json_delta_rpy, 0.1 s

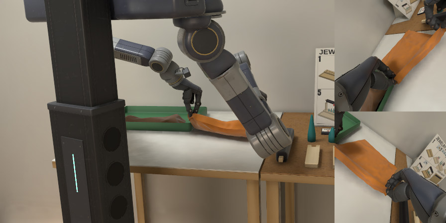R 473 -115 858, 1 0 -100, 99 12 1, 0, tips 16 43 122, 24 55 125, 7 55 124, -10 43 56, -22 42 51. L 474 115 860, 1 0 -100, -97 26 -1, 0, tips 15 -36 126, 25 -48 125, 8 -49 127, -10 -43 56, -22 -42 51. Base. Camera -875 -887 1281, 75 62 -24, 63 -78 -7

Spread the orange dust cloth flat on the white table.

{"right": {"position": {"x": -14.0, "y": -0.2, "z": -11.6}}, "left": {"position": {"x": -13.6, "y": 0.0, "z": -11.1}}}
